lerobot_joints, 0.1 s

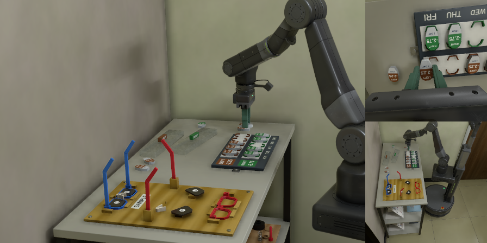R joints 12 35 82 0 63 152, 541 -173 61, 0 0 -100, -26 96 0, 27. Torso joints 453. Base. Camera -450 1749 720, 53 -80 -29, -84 -54 -4
{"j1.pos": 12.4, "j2.pos": 35.3, "j3.pos": 81.8, "j4.pos": -0.3, "j5.pos": 62.7, "j6.pos": 152.5, "grip.pos": 25, "t1.pos": 453.2, "forward.pos": 0.0, "left.pos": 0.0, "turn_left.pos": 0.0}

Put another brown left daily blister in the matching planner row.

{"j1.pos": 10.1, "j2.pos": 35.9, "j3.pos": 82.7, "j4.pos": 0.0, "j5.pos": 61.3, "j6.pos": 154.6, "grip.pos": 21, "t1.pos": 453.2, "forward.pos": -0.1, "left.pos": 0.2, "turn_left.pos": 0.0}
